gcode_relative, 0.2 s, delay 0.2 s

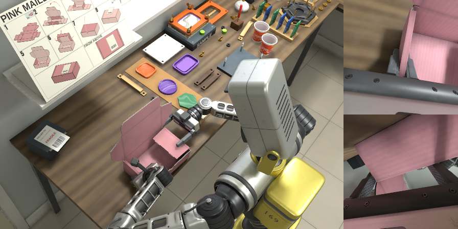R 423 -31 74, 8 99 -11, -98 9 17, 108. L 402 174 25, 59 1 -81, 0 -100 -1, 9. Base. Camera -56 622 1303, 35 -48 -80, -74 -67 8

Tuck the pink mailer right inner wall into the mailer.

T1 G91 G1 X0.2 Y-39.7 Z7.5 A-3.5 B-2.8 C1.5 S107.7
T2 G91 G1 X0.0 Y0.0 Z0.0 A0.0 B0.0 C0.0 S4.7
